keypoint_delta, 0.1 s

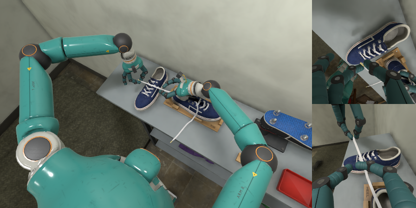R -37 763 447, -78 50 38, 51 13 85, 31, tips 0 -34 145, 12 -8 133, -12 37 146. L -159 749 489, 9 99 -5, 94 -7 32, 30, tips 0 7 144, 12 -72 146, -12 -6 146. Base. Camera 1693, -9 90 42, 99 10 0

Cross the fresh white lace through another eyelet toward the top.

R496506500497497496501498503i500500500m500501500 L500500500496500498504500501t500499500i500500500m500501500 B500500500
